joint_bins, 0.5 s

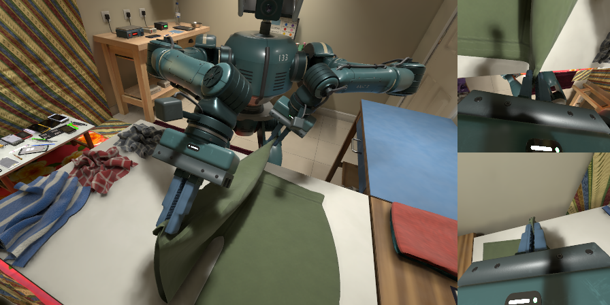R joints 106 17 -98 50 -119 74 -115, 738 -228 1008, 66 -35 -67, -47 -88 0, 5. L joints 103 26 -92 100 118 -79 39, 395 8 914, -18 -29 -94, -52 -79 34, 8. Torso joints 253. Base. Camera 915 -171 1275, -78 7 -62, 3 100 7

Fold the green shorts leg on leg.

134 165 126 171 126 136 139 16 131 109 126 124 132 134 133 12 128 140 142 137
